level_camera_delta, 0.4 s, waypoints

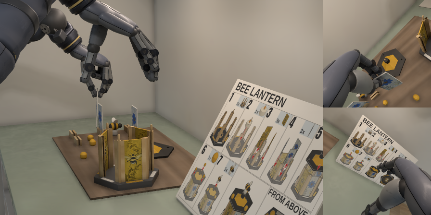R -80 156 956, 0 100 0, 97 0 26, 96, tips 15 -12 123, 21 106 124, 4 106 125, -13 107 122, -28 104 102. L -179 284 1447, 2 100 4, -99 2 -16, 0, tips 15 -41 124, 24 -54 126, 6 -55 125, -9 -41 58, -21 -40 53. Camera 470, 0 22 98, 100 1 0

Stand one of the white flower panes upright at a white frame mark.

R500500500500500500500 L556469417503515499501t502488496i499506498m500505498r499499498l500500499
